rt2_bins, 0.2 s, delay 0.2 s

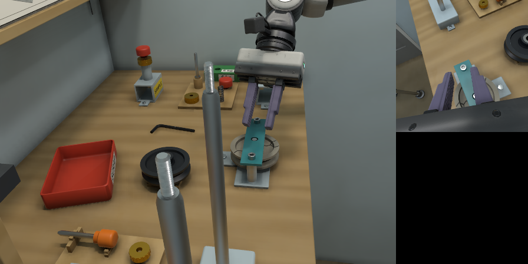R 822 131 106, -15 70 -70, 98 21 0, 28. Base. Camera 566 606 421, 54 -66 -52, -80 -59 -8

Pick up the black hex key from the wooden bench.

0 128 128 128 129 129 128 190 158 128 128
